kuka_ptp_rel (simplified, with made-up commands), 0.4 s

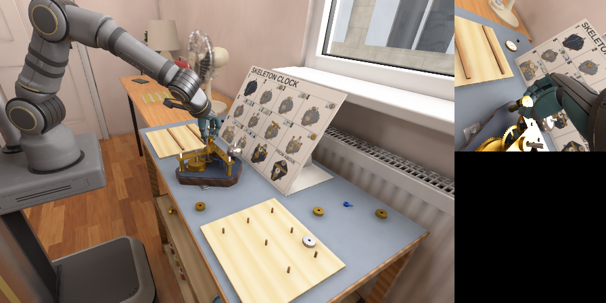R joints 30 25 -5 97 47 49 -90, 496 -176 90, -1 0 -100, 89 46 -1, 19, tips 12 23 104, 20 54 105, 5 54 105. Torso joints 450. Base. Camera 222 -797 428, 42 76 -50, 88 -48 1

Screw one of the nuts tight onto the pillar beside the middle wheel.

PTP_REL {A1 -25.19, A2 -5.82, A3 -17.99, A4 9.83, A5 -22.87, A6 -22.43, A7 56.97}
GRIP(3.6)
